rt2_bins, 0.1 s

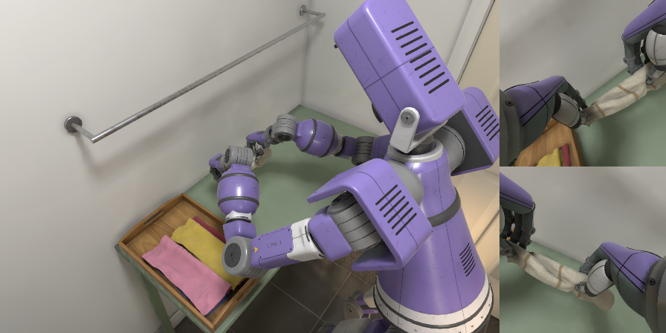R 585 -25 141, 8 9 -99, 100 -1 8, 9, tips 13 34 124, 22 58 126, 4 58 127, -12 50 122. L 576 117 141, 8 -8 -99, -100 1 -9, 1, tips 17 -39 123, 21 -58 126, 3 -53 125, -12 -49 121. Base. Camera -129 613 972, 56 -48 -68, -67 -74 -2

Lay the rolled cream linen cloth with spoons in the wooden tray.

0 128 128 128 128 128 128 255 128 128 128 128 128 128 128 128 128 128 128 128 128 128 128 128 128 128 255 128 128 128 128 128 128 128 128 128 128 128 128 128 132 128
